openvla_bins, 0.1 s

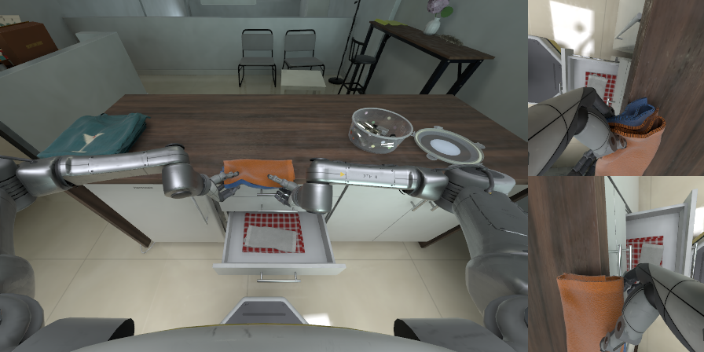R 49 31 676, -68 -38 62, 36 57 74, 94, tips 10 -3 133, 24 106 135, 7 107 135, -11 108 132. L -110 10 665, 68 -39 63, 15 -76 -63, 9, tips 15 -30 135, 26 -54 136, 6 -56 137, -11 -53 131. Base. Head 0 49. Camera 1378, 0 -66 -75

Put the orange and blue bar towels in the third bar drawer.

128 127 127 128 128 128 207 128 130 128 128 126 128 128 126 128 128 127 128 128 128 128 128 128 128 1 128 128 128 128 128 128 128 128 128 128 128 128 128 128 128 128 128
